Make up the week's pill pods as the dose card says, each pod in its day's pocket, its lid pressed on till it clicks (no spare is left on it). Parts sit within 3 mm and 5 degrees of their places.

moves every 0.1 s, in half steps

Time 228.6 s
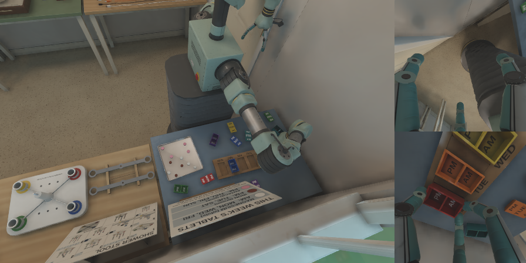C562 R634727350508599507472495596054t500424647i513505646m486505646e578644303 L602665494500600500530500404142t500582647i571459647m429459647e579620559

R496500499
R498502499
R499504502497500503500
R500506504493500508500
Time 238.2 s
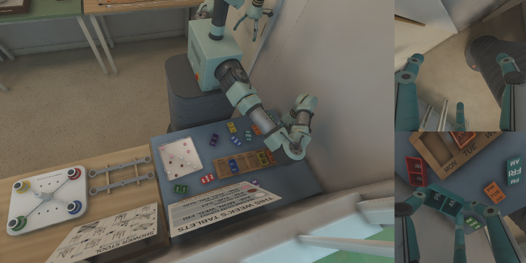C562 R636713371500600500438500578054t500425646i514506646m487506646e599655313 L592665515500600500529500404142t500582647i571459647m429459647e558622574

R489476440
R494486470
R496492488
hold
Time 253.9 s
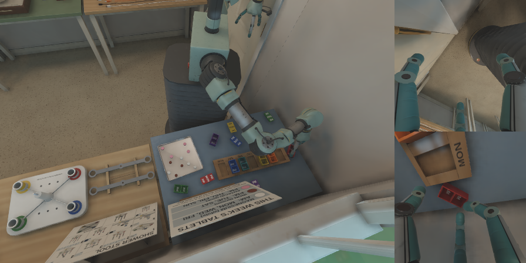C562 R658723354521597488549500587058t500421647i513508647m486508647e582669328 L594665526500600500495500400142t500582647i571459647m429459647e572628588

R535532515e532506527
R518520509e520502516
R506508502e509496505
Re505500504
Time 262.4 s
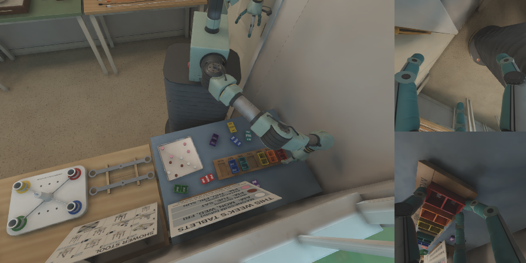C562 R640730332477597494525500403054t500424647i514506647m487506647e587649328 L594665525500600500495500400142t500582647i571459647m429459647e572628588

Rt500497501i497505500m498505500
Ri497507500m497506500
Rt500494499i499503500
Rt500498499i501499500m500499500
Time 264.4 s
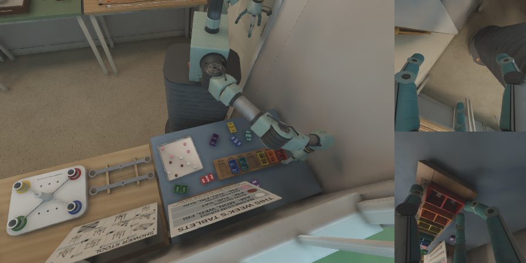C562 R640729332477597494525500403061t500416646i513508647m486508647e587649328 L594665525500600500495500400142t500582647i571459647m429459647e572628588

R500482494t500499500
R499468497
R498462499
R496466500
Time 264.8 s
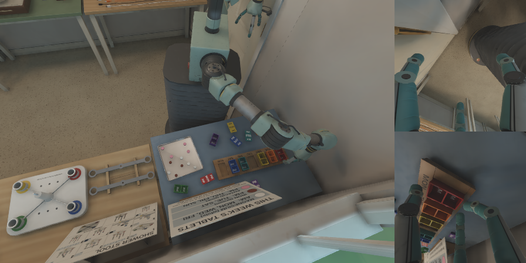C562 R640725331477597494525499403062t500415646i513508647m486508647e587647328 L594665525500600500495500400142t500582647i571459647m429459647e572628588

R493468508499504497500
R485468522500508494500
R470464555501518485500
R452460587501528475500
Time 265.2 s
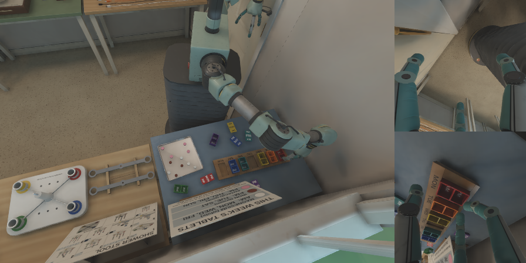C562 R639721334480598494521499402062t500415646i513508647m486508647e583644325 L594665525500600500495500400142t500582647i571459647m429459647e572628588

R440458612503538469500
R435460619504540467500
R446468597506534474500
R461478569505524482500
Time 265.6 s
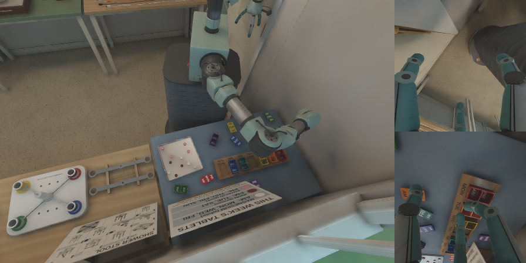C562 R629715353497600498500498400062t500415646i513508647m486508647e572644318 L594665526500600500495500400142t500582647i571459647m429459647e572628588

R479488537
hold
R496496505503502499500
hold
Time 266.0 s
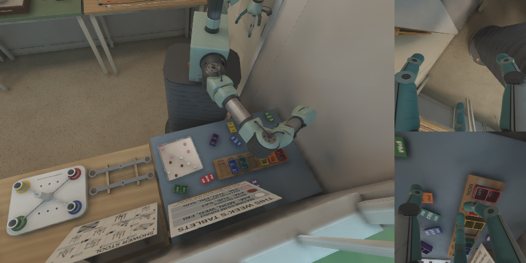C562 R628714356500600500496500400062t500415646i513508647m486508647e570644317 L594665525500600500495500400142t500582647i571459647m429459647e572628588

hold
hold
hold
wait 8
B498500498
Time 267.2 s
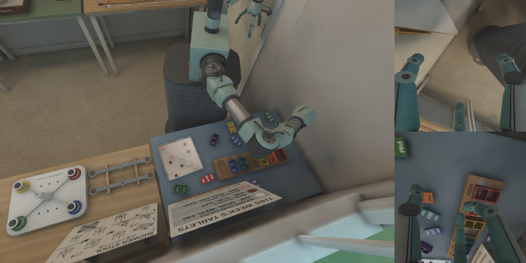C562 R628714356500600500496500400062t500415646i513508647m486508647e570645317 L594665525500600500495500400142t500582647i571459647m429459647e572628588

B493498490
B484496479
B475494468
B467493459
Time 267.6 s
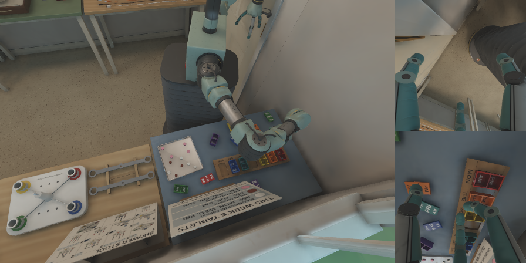C562 R617715350499600500490500400062t500415646i513508647m486508647e556644313 L593666521499600500489500401142t500582647i571459647m429459647e573628585

B460491449
B453490440
B447490433
B442490427
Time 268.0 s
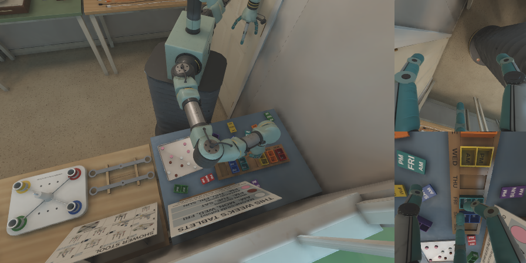C562 R578714333500600500474500404062t500415646i513508647m486508647e512644307 L583665505500600500473500404142t500582647i571459647m429459647e575628572

B439489422
B437488419
B436488418
B436488419
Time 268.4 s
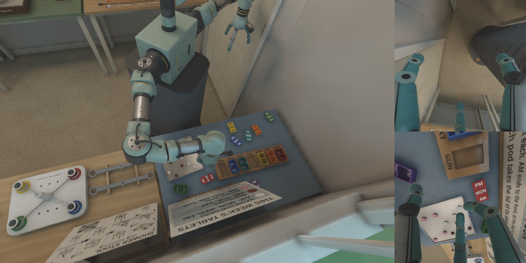C562 R521714321500600501452500412062t500415646i513508647m486508647e452644311 L566665487500600500451500413142t500582647i571459647m429459647e575628554

B437489420
B439489423
B443489428
B449490435
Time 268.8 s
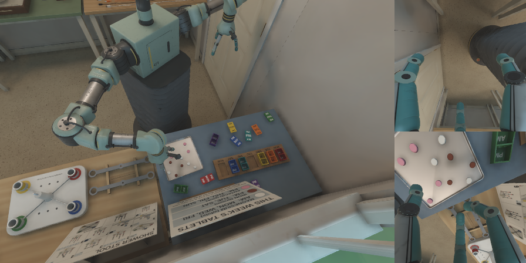C562 R466714322500600500433500425062t500415646i513508647m486508647e396644329 L547665475500600500433500426142t500582647i571459647m429459647e570628537

B455491442
B461492450
B469493460
B477495470
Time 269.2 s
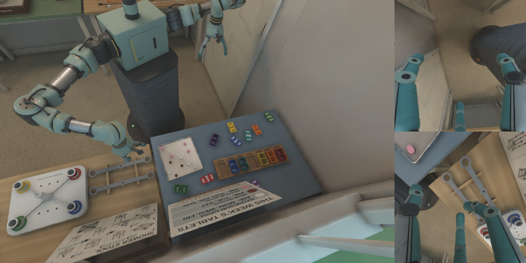C562 R433714329500600500424501435062t500415646i513508647m486508647e362645347 L534665469500600500423500436142t500582647i571459647m429459647e565628527

B485497481
B494499491
B501502493
B505506486
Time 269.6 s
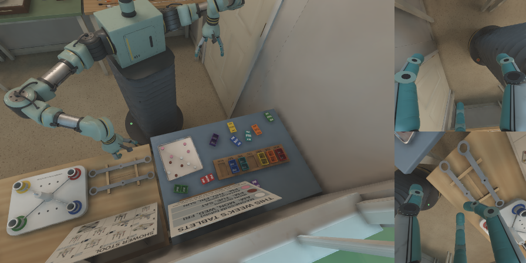C562 R421714333500600500420500439062t500415646i513508647m486508647e355645352 L530665467500600500420500440142t500582647i571459647m429459647e564628524

B509510475
B512514464
B515517454
B518520444
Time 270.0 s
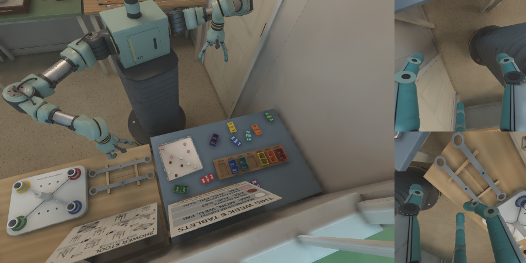C562 R414714334500600500415500448062t500415646i513508647m486508647e350645359 L536665456500600500414500448142t500582647i571459647m429459647e576628509

B521523436
B523526430
B525528425
B526529421
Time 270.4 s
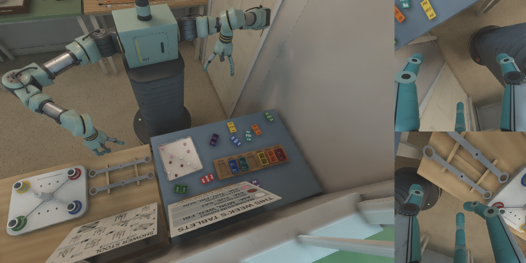C562 R400714337500600500406500466062t500415646i513508647m486508647e342645376 L544665433500600500406500467142t500582647i571459647m429459647e593628478

B527529418
R499498502 B528530418
B528530418
B526528421
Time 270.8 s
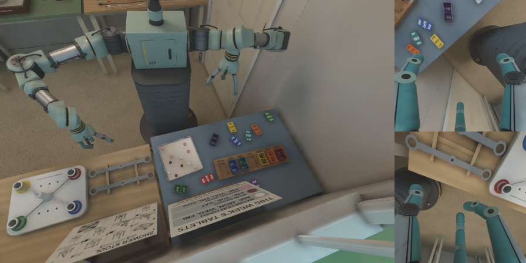C562 R385714346500600500401500489062t500415646i513508647m486508647e337645397 L547665404500600500400500490142t500582647i571459647m429459647e606628436

B525527425
B523525431
B521523437
B518520445
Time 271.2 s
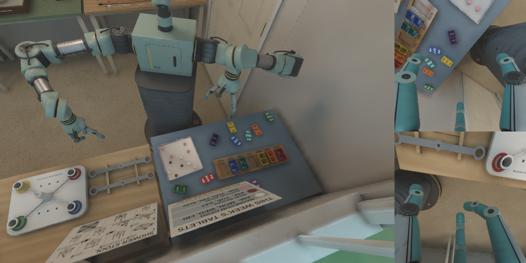C562 R373714355500600500400500510062t500415646i513508647m486508647e337645415 L544666379500600500401500511142t500582647i571459647m429459647e608628398

B514517454
B511513464
B508510475
B505506486
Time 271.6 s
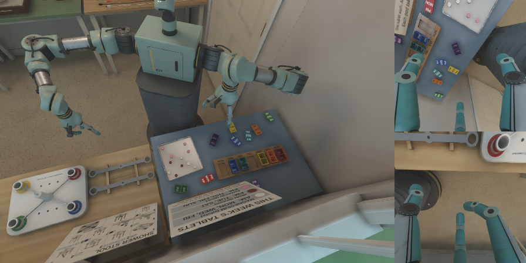C562 R368714361500600500402500520062t500415646i513508647m486508647e339645425 L541666367500600500402500521142t500582647i571459647m429459647e606628378

hold
hold
hold
hold
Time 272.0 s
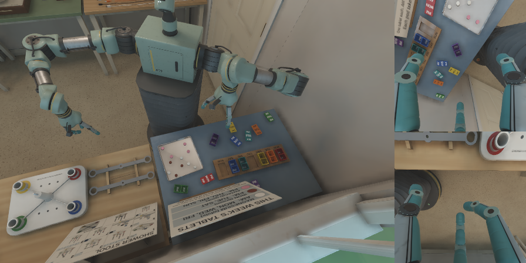C562 R368714362500600500402500522062t500415646i513508647m486508647e339644426 L540665366500600500403500523142t500582647i571459647m429459647e606628376

hold
hold
L498504499t500492500i493504500m507504500
L493512497500496500500t500488500i489506500m511506500
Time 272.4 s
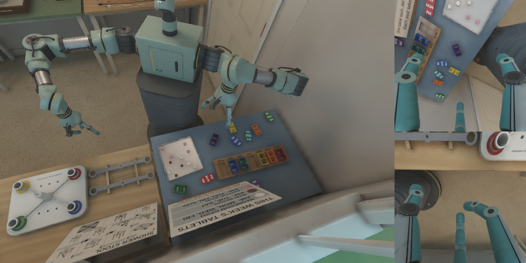C562 R368714362500600500402500522062t500415646i513508647m486508647e339645426 L540666366500600500403500522142t500580647i570460647m430460647e606628376

L478534490500492500500t500489500i490506500m510506500
L463560479500484500500t500491500i491505500m509505500
L444592466500478500500t500494500i490506500m510506500
L428616458500472500500t500495500i490506500m510506500
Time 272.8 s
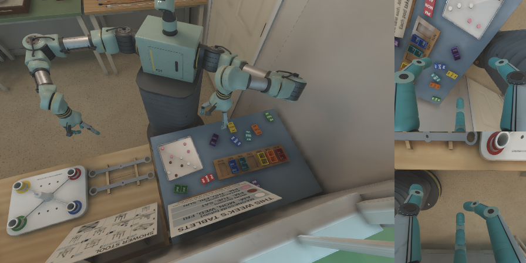C562 R368714362500600500402500522062t500415646i513508647m486508647e339645426 L535674362500600501401500516115t500566647i556467647m444467647e602631371

L418632452499468502500t500495500i491505500m509505500
L414640450497466501500t500493500i490506500m510506500
L413642448497466501500t500492500i490506500m510506500
L413646448497466501500t500492500i490506500m510506500
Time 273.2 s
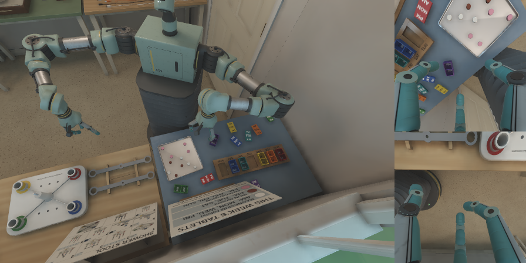C562 R368714362500600500402500522062t500415646i513508647m486508647e339645426 L522695354501600501400501498092t500559647i544474647m456474647e591641358

L416652451499466502500t500492500i490506495m510506495
L423656454499468502500t500492500i490506491m510506491
L439646464497474501500t500491500i489506487m511506487
L456628475497482501500t500490496i490505490m510505490
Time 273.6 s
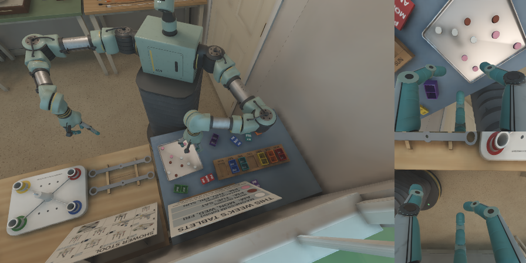C562 R368714362500600500402500522062t500415646i513508647m486508647e339645426 L509720346501600501402501480064t500549647i531482639m469482639e579656349

L475590486t500488492i491505494m509505494
L490554494t500488489i491505498m509505498
L497524497497498501500t500488489i495503499m505503499
Lt500490493i495503500m505503500
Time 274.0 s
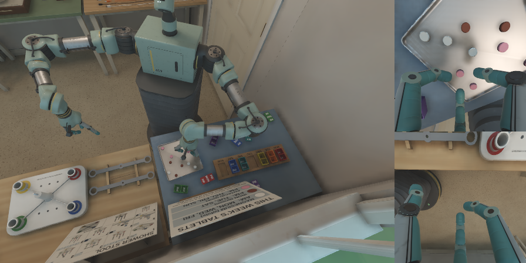C562 R368714362500600500402500522062t500415646i513508647m486508647e339644426 L506732344500600500403500476039t500533636i521488633m479488633e575664348

Lt500492497i497502500m503502500
Lt500494499
Lt500495500
Lt500496500
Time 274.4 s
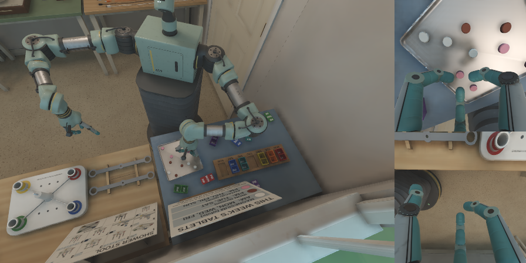C562 R368714362500600500402500522062t500415646i513508647m486508647e339644426 L506732344500600500403500476028t500525633i518489633m482489633e575664348

Lt500497499i498501499m502501499
L503502503t500497500i499500500m501500500
L504510501t500496498i494504497m506504497
L504518501t500499500i501500500m499500500
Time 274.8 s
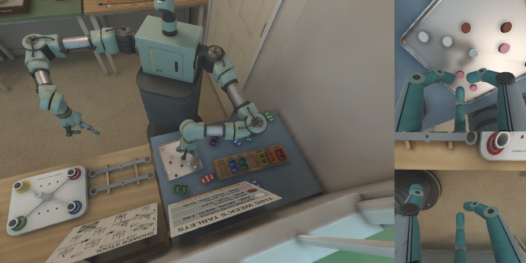C562 R368714362500600500402500522062t500415646i513508647m486508647e339644426 L506733344500600500403500476023t500520632i516490632m484490632e576664348

L504528501
L502530501i503498501m497498501
L501528503
L502518501
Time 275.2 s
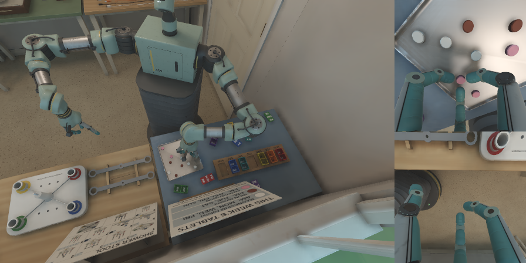C562 R368714362500600500402500522062t500415646i513508647m486508647e339645426 L506737344500600500403500476024t500521632i517490632m483490632e575667349

L501510503
hold
hold
Lt500496501i497502501m503502501
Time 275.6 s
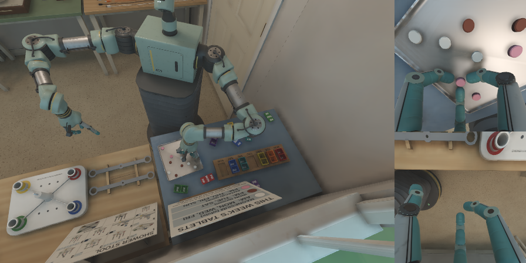C562 R368714362500600500402500522062t500415646i513508647m486508647e339644426 L506739344500600500403500476025t500520632i518490632m483490632e575668349

Lt500495501
Li496502501m504502501
Lt500496500i496502500m504503500
Lt500496500i496503500m504503500
Lt500501500i499501500m501501500
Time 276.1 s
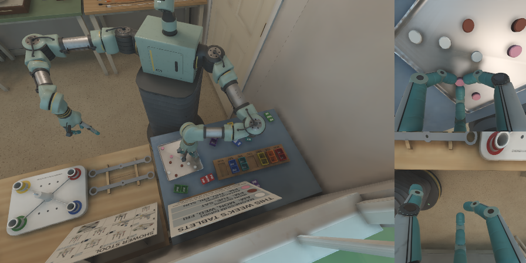C562 R368714362500600500402500522062t500415646i513508647m486508647e339645426 L506738344500600500403500476014t500515633i514492633m487492633e575668349

Lt500498498i495503497m504503497
Lt500495495i491505493m509505493
Lt500492495i489506492m511506492
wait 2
L502490501
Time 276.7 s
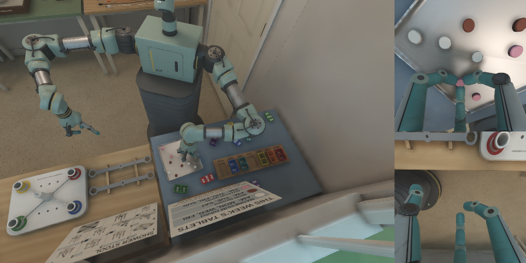C562 R368714362500600500402500522062t500415646i513508647m486508647e339645426 L506739344500600500403500476012t500514631i512493631m488493631e575668349

L504476501
L514450497500504500500
L533430491500510500500
L569430481500520500500
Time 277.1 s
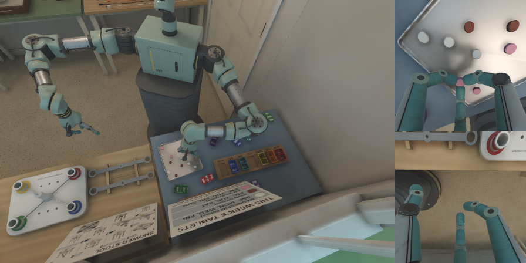C562 R368714362500600500402500522062t500415646i513508647m486508647e339645426 L508733343500600500403500478012t500514631i512493631m488493631e577664349

L606444470500530500500
L642466460500540500500
L663482453500548500500
L676492449500552500500
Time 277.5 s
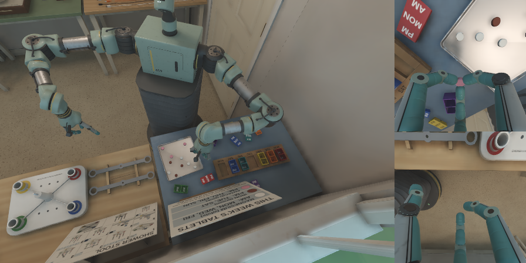C562 R368714362500600500402500522062t500415646i513508647m486508647e339644426 L527726337500600500400500497012t500514631i512493631m488493631e593656359

L680496449500554500500
L682498450500554500500
L682498450500554500500
L675498451500552500500
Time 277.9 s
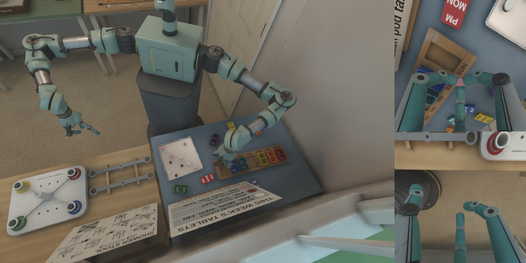C562 R368714362500600500402500522062t500415646i513508647m486508647e339645426 L556726329499600500403499526012t500514631i512493631m488493631e607652375

L663498455501550498500
L634500463498540499500
L600500474498530499500
L560502484498518499500
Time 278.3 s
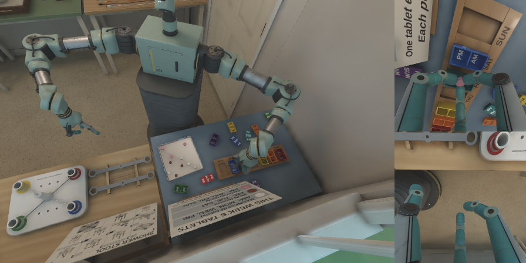C562 R368714362500600500402500522062t500415646i513508647m486508647e339645426 L579726323499600500412499547012t500514631i512493631m488493631e612651383

L531502492
hold
hold
hold
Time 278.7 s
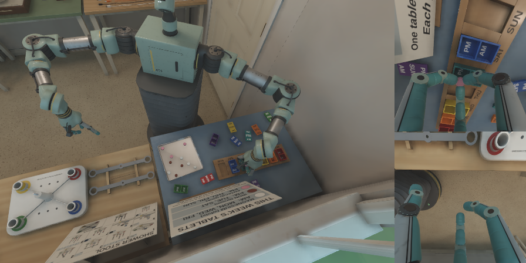C562 R368714362500600500402500522062t500415646i513508647m486508647e339645426 L583727322500600500414500551012t500514631i512493631m488493631e613651384

hold
hold
L499496502500502500500
L497496503
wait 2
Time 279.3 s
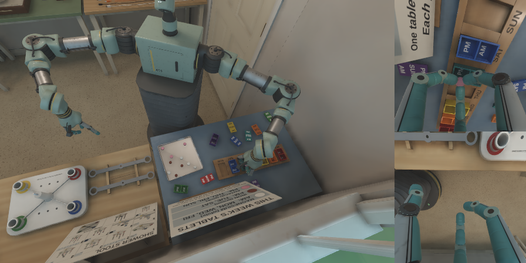C562 R368714362500600500402500522062t500415646i513508647m486508647e339645426 L583727322500600500414500552012t500514631i512493631m488493631e613651384

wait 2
L500500500
L500504500
L499508502
L501512503
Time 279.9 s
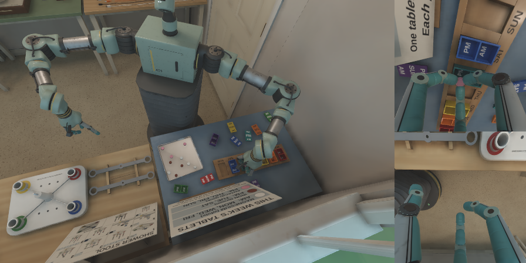C562 R368714362500600500402500522062t500415646i513508647m486508647e339645426 L583728321500600500414500552012t500514631i512493631m488493631e612651383

L501512503
L501512503
hold
hold
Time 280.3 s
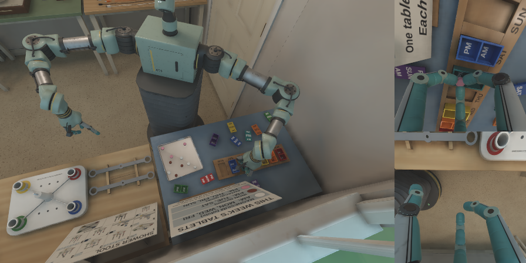C562 R368714362500600500402500522062t500415646i513508647m486508647e339645426 L583730322500600500414500552012t500514631i512493631m488493631e612651383

hold
hold
Lt500495497i493505495m507504495
Lt500498499i497502499m503502499
Lt500501500i501500500m499500500
